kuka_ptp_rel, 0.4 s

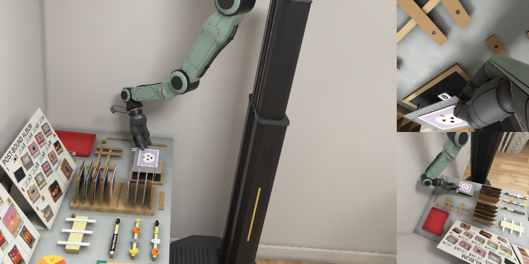R joints 40 20 46 11 -107 39, 365 -126 77, -32 92 -23, -19 -29 -94, 0, tips 20 49 148, 23 65 150, 8 54 76, -14 52 68. Torso joints 822. Base. Camera 326 1595 1071, -10 -88 -46, -99 5 12

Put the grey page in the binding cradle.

PTP_REL {A1 0.13, A2 0.82, A3 -2.30, A4 -0.17, A5 1.43, A6 -0.43}
